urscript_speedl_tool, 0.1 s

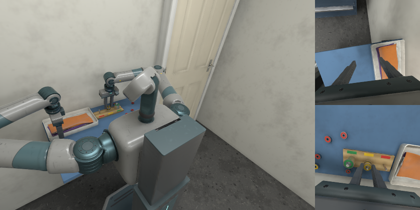R -274 762 996, -10 99 13, -78 0 -63, 31. L -463 709 654, -11 98 13, -62 -17 76, 90. Base. Camera 1620, 8 57 82, 99 -14 0

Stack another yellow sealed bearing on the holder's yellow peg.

speedl(in_tool([0.004, 0.000, 0.023, 0.00, 0.00, 0.00]), a=5) # right
rq_move(205) # right
speedl(in_tool([0.000, 0.000, 0.000, 0.00, 0.00, 0.00]), a=5) # left
rq_move(75) # left
set_base([0.000, 0.000, 0.00])
